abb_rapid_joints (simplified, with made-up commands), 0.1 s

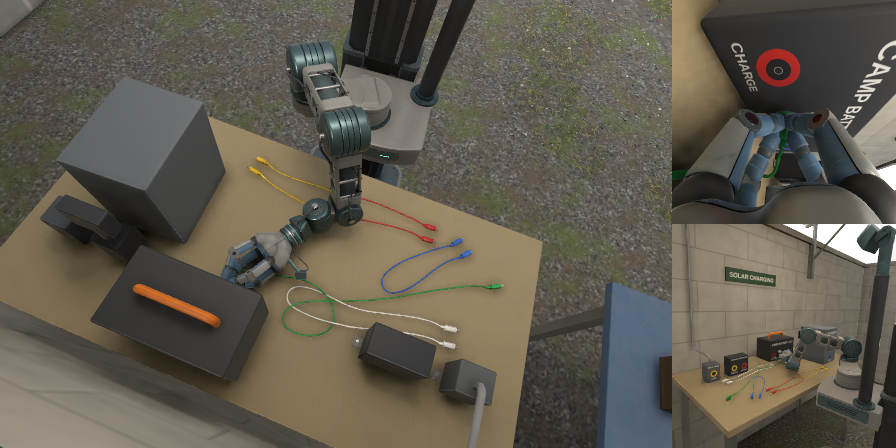R joints 68 -101 70 98 81 -21 123, 663 -179 50, 82 -56 -7, -38 -64 67, 6, tips 0 -9 158, 11 0 158, 0 16 156, -18 0 157. Torso joints 535. Base. Camera 858 53 922, -43 -4 -90, -27 96 9
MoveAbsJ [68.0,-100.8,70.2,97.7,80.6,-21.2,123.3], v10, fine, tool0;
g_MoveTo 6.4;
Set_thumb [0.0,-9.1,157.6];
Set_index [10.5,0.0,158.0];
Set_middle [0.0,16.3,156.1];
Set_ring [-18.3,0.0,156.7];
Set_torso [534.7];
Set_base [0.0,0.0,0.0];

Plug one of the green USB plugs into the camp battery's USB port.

MoveAbsJ [68.1,-100.8,70.3,97.8,80.5,-21.5,123.4], v10, fine, tool0;
g_MoveTo 0.0;
Set_thumb [0.0,-5.9,154.4];
Set_index [3.3,0.0,152.8];
Set_middle [0.0,10.0,153.3];
Set_ring [-10.0,0.0,152.8];
